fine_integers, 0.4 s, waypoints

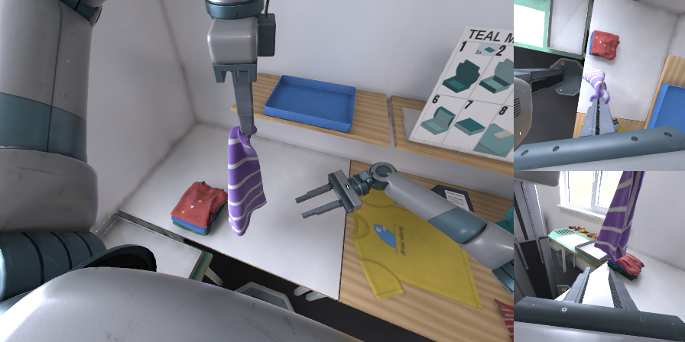R 444 -32 1033, -49 79 -37, 85 53 2, 44. L 389 127 1377, 7 -1 -100, 95 29 6, 3. Base. Head 18 52. Camera 127 23 1598, 58 19 -79, 31 -95 0
44431,-3188,103284,-9680,-17669,-6743,4422,38852,12710,137728,18331,24748,458,344,0,0,0,3151,9093

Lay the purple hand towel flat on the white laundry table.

44559,-882,103292,-9096,-15969,-7540,4422,37920,12631,137776,19144,24380,388,0,3,4,-5,3152,9091
